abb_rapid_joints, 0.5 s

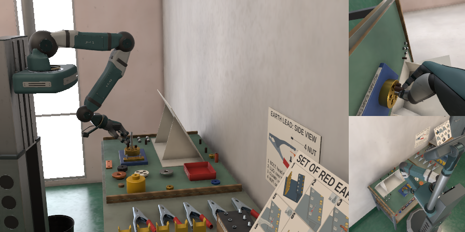R joints -29 85 133 -97 -57, 358 144 86, 68 -19 -70, 32 94 6, 1, tips 15 35 125, 16 57 126, 6 45 63. Torso joints 863. Base. Camera 670 -1696 685, -5 97 -25, 100 5 -1
MoveAbsJ [-29.1,85.3,133.4,-96.8,-56.6], vmax, fine, tool0;
g_MoveTo 1.1;
Set_thumb [15.0,34.6,124.6];
Set_index [15.9,56.7,125.6];
Set_middle [6.3,44.8,62.8];
Set_torso [863.5];
Set_base [0.0,0.0,0.0];

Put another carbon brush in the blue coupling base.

MoveAbsJ [-29.1,87.0,131.6,-96.8,-56.7], vmax, fine, tool0;
g_MoveTo 0.0;
Set_thumb [16.1,43.1,122.3];
Set_index [16.9,49.0,123.2];
Set_middle [6.2,44.8,62.8];
